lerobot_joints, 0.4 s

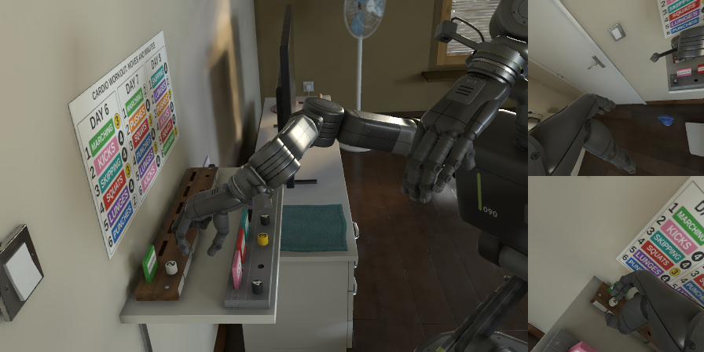R joints 125 24 -100 66 -123 79 -107, 754 -218 967, 23 -14 -96, 83 -48 27, 32, tips 15 23 125, 24 70 125, 6 70 126, -10 40 66, -21 39 60. L joints 154 27 -88 80 100 -99 53, 509 113 1179, 0 0 -100, -100 0 0, 96, tips 15 12 123, 21 -106 124, 4 -106 125, -13 -107 122, -28 -104 102. Torso joints 126. Base. Camera 1011 503 1501, -44 -77 -46, -85 52 -7
{"right_j1.pos": 124.8, "right_j2.pos": 23.8, "right_j3.pos": -99.6, "right_j4.pos": 65.7, "right_j5.pos": -123.0, "right_j6.pos": 79.2, "right_j7.pos": -106.6, "right_grip.pos": 34, "right_thumb_x.pos": 14.8, "right_thumb_y.pos": 23.1, "right_thumb_z.pos": 124.6, "right_index_x.pos": 23.9, "right_index_y.pos": 70.2, "right_index_z.pos": 125.5, "right_middle_x.pos": 6.2, "right_middle_y.pos": 70.4, "right_middle_z.pos": 125.5, "right_ring_x.pos": -9.7, "right_ring_y.pos": 39.9, "right_ring_z.pos": 66.1, "right_little_x.pos": -21.1, "right_little_y.pos": 38.7, "right_little_z.pos": 59.9, "left_j1.pos": 154.2, "left_j2.pos": 27.2, "left_j3.pos": -88.0, "left_j4.pos": 79.6, "left_j5.pos": 99.5, "left_j6.pos": -99.5, "left_j7.pos": 53.4, "left_grip.pos": 100, "left_thumb_x.pos": 15.0, "left_thumb_y.pos": 12.0, "left_thumb_z.pos": 123.1, "left_index_x.pos": 21.1, "left_index_y.pos": -105.6, "left_index_z.pos": 124.2, "left_middle_x.pos": 4.0, "left_middle_y.pos": -106.2, "left_middle_z.pos": 125.3, "left_ring_x.pos": -12.5, "left_ring_y.pos": -106.9, "left_ring_z.pos": 121.5, "left_little_x.pos": -28.1, "left_little_y.pos": -104.4, "left_little_z.pos": 102.2, "t1.pos": 126.4, "forward.pos": 0.0, "left.pos": 0.0, "turn_left.pos": 0.0}

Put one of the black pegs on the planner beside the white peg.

{"right_j1.pos": 126.4, "right_j2.pos": 23.7, "right_j3.pos": -98.4, "right_j4.pos": 82.2, "right_j5.pos": -122.3, "right_j6.pos": 86.8, "right_j7.pos": -96.2, "right_grip.pos": 34, "right_thumb_x.pos": 14.9, "right_thumb_y.pos": 22.9, "right_thumb_z.pos": 124.6, "right_index_x.pos": 23.9, "right_index_y.pos": 70.2, "right_index_z.pos": 125.4, "right_middle_x.pos": 6.2, "right_middle_y.pos": 70.5, "right_middle_z.pos": 125.5, "right_ring_x.pos": -9.7, "right_ring_y.pos": 40.0, "right_ring_z.pos": 65.9, "right_little_x.pos": -20.8, "right_little_y.pos": 38.6, "right_little_z.pos": 59.9, "left_j1.pos": 154.2, "left_j2.pos": 27.2, "left_j3.pos": -88.0, "left_j4.pos": 79.5, "left_j5.pos": 99.5, "left_j6.pos": -99.5, "left_j7.pos": 53.3, "left_grip.pos": 100, "left_thumb_x.pos": 15.0, "left_thumb_y.pos": 12.0, "left_thumb_z.pos": 123.1, "left_index_x.pos": 21.1, "left_index_y.pos": -105.6, "left_index_z.pos": 124.2, "left_middle_x.pos": 4.0, "left_middle_y.pos": -106.2, "left_middle_z.pos": 125.3, "left_ring_x.pos": -12.5, "left_ring_y.pos": -106.9, "left_ring_z.pos": 121.5, "left_little_x.pos": -28.1, "left_little_y.pos": -104.4, "left_little_z.pos": 102.2, "t1.pos": 126.4, "forward.pos": -0.1, "left.pos": -0.2, "turn_left.pos": 0.0}
